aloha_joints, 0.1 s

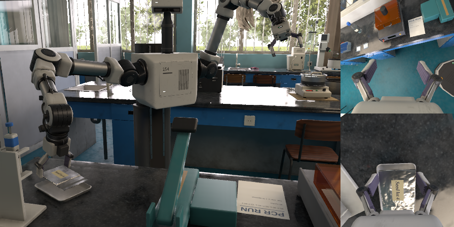R joints 152 76 91 -82 -79 -15, 355 -660 53, -30 -10 -95, -31 95 0, 89. L joints 170 10 102 25 -33 97, 597 230 451, 59 -34 -73, -76 -55 -36, 96. Torso joints 630. Camera 1352 -832 484, -81 53 -24, 55 84 0
[2.965, 0.171, 1.783, 0.430, -0.584, 1.693, 1.00, 2.645, 1.329, 1.592, -1.434, -1.375, -0.263, 0.92, 0.630]

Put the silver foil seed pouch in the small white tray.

[2.968, 0.170, 1.786, 0.431, -0.584, 1.693, 1.00, 2.641, 1.336, 1.592, -1.438, -1.361, -0.262, 0.82, 0.630]
